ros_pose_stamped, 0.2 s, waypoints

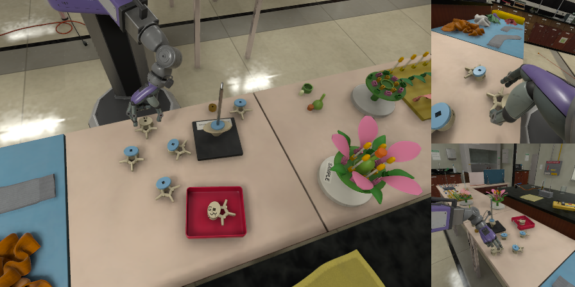R 515 274 843, 41 11 -91, 25 -97 0, 65, tips 15 7 122, 23 87 123, 7 88 123, -8 32 78, -18 32 70. Base. Camera 1023 482 1551, -51 4 -86, -1 100 6
pose: {position: {x: 0.5146, y: 0.2740, z: 0.8427}, orientation: {x: -0.969, y: -0.120, z: -0.213, w: 0.029}}
gripper: {position: 0.0654}
thumb: {thumb_x: 0.0149, thumb_y: 0.0071, thumb_z: 0.1219}
index: {index_x: 0.0233, index_y: 0.0873, index_z: 0.1230}
middle: {middle_x: 0.0065, middle_y: 0.0876, middle_z: 0.1233}
ring: {ring_x: -0.0085, ring_y: 0.0316, ring_z: 0.0785}
little: {little_x: -0.0178, little_y: 0.0324, little_z: 0.0700}
base: {forward: 0.0000, left: 0.0000, turn_left: 0.000}

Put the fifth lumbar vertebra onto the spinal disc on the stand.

pose: {position: {x: 0.4914, y: 0.2580, z: 0.8330}, orientation: {x: -0.973, y: -0.095, z: -0.209, w: 0.021}}
gripper: {position: 0.0656}
thumb: {thumb_x: 0.0150, thumb_y: 0.0072, thumb_z: 0.1223}
middle: {middle_x: 0.0065, middle_y: 0.0878, middle_z: 0.1233}
ring: {ring_x: -0.0084, ring_y: 0.0307, ring_z: 0.0774}
little: {little_x: -0.0177, little_y: 0.0326, little_z: 0.0706}
base: {forward: 0.0001, left: 0.0000, turn_left: 0.000}
